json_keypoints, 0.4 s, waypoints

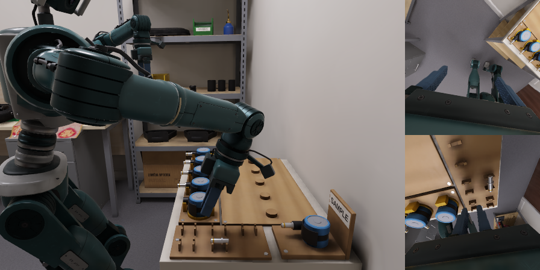R 318 -416 68, -34 17 -93, -42 -91 -1, 20. L 330 217 301, 0 0 -100, 0 -100 0, 110. Base. Camera 104 -907 387, 37 89 -28, 92 -39 -2
{"right": {"points": [358.8, -435.6, 179.4, 327.0, -397.4, 68.3, 309.9, -434.1, 67.9]}, "left": {"points": [330.5, 217.3, 421.0, 330.5, 152.2, 301.1, 330.4, 282.2, 301.0]}, "base": [0.0, 0.0, 0.000]}

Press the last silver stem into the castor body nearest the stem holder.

{"right": {"points": [355.4, -490.6, 162.7, 323.5, -452.9, 51.5, 306.4, -489.5, 51.3]}, "left": {"points": [330.6, 217.1, 421.0, 330.6, 152.1, 301.0, 330.6, 282.1, 301.0]}, "base": [0.1, -0.1, 0.000]}
